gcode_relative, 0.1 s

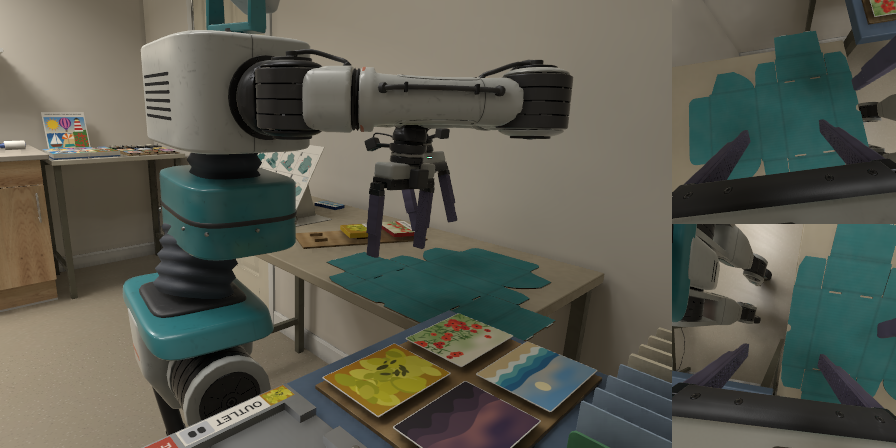R 345 -128 140, -7 -1 -100, 99 14 -7, 128. L 551 -24 142, 5 -34 -94, -99 -14 0, 128. Base. Camera -242 -797 415, 53 81 -26, 84 -54 2

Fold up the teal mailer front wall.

T1 G91 G1 X0.4 Y0.3 Z-5.4 A-0.2 B0.1 C0.0 S88.0
T2 G91 G1 X0.2 Y0.0 Z-14.4 A0.0 B0.0 C0.0 S108.0
